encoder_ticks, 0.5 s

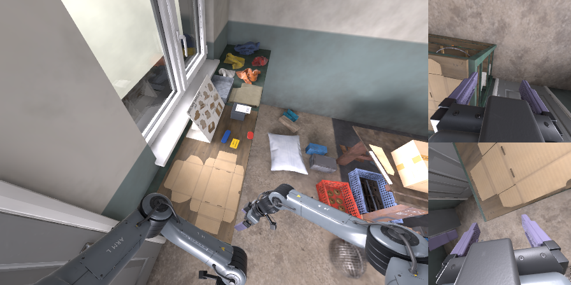R joints 62 30 -108 77 -44 11 70, 395 -95 116, -23 43 -87, 87 -32 -39, 94. L joints 51 -2 -116 94 -69 -44 89, 174 -47 112, 5 -1 -100, -99 16 -5, 94. Torso joints 706. Base. Head 10 55. Camera 231 13 979, 56 10 -82, 18 -98 0
2748,2384,822,2928,1542,2169,2840,94,2626,2023,731,3123,1261,1549,3062,94,706,0,0,2048,2163,2676

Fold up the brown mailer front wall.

2748,2385,822,2928,1542,2169,2840,94,2625,2022,731,3122,1261,1550,3061,94,706,35,-76,2187,2163,2676
